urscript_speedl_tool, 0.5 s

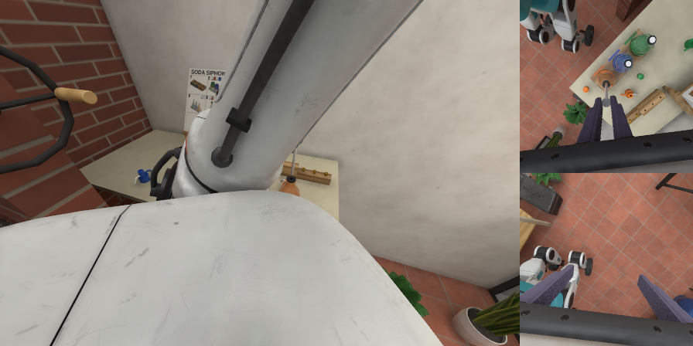R 257 233 -395, 0 100 0, 19 0 -98, 128. L 95 163 404, 0 100 0, -57 0 82, 16. Base. Head 79 38. Camera 531, 0 62 78, 100 0 0

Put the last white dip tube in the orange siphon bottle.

speedl(in_tool([0.000, 0.000, 0.000, 0.00, 0.00, 0.00]), a=5) # right
rq_move(0) # right
speedl(in_tool([0.001, -0.001, 0.084, 0.00, 0.00, 0.00]), a=5) # left
rq_move(240) # left
set_base([0.000, 0.000, 0.000])
set_head([0.00, 0.00])
